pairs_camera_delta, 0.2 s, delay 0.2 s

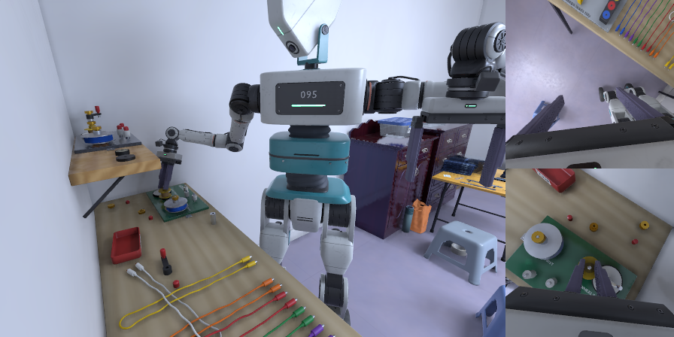R -429 87 1169, -17 98 -5, -87 -13 48, 24. L 417 19 524, 3 95 32, -96 -6 27, 128. Base. Camera 515, -3 -95 -32

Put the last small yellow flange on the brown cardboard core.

R: position x=+0 y=+7 z=+2 grip=+12 | L: position x=+0 y=+0 z=+0 | base forward=+0 left=+0 turn_left=+0.0
